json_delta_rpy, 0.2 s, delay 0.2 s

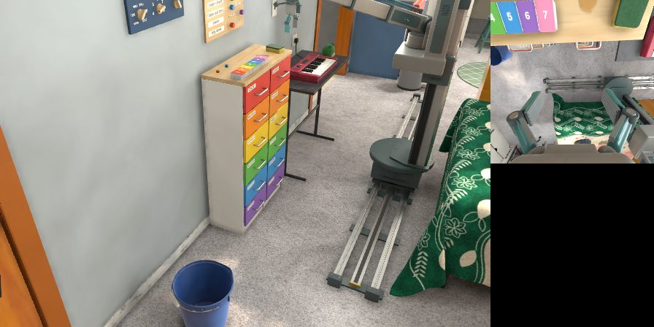R 622 668 1167, 0 0 -100, 0 -100 0, 96. Base. Camera -191 2737 1740, 39 -75 -53, -89 -46 0

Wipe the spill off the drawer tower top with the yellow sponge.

{"arm": {"position": {"x": 12.7, "y": -13.5, "z": -6.9}, "rotation": {"roll": 0.0, "pitch": 0.0, "yaw": -0.5}}}
